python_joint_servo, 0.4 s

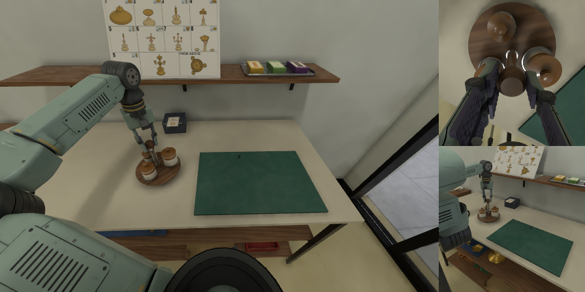R joints -82 105 78 92 75 101 127, 659 294 166, 0 1 -100, 64 -77 -1, 32. Torso joints 618. Base. Camera 239 5 554, 73 4 -68, 6 -100 0
arm.servo_j([-1.433, 1.829, 1.367, 1.610, 1.310, 1.758, 2.217])
arm.gripper.move(0.032)
torso.move(0.618)
base.move(0.000, 0.000, 0.000)

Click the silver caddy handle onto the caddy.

arm.servo_j([-1.434, 1.811, 1.385, 1.619, 1.322, 1.741, 2.216])
arm.gripper.move(0.000)
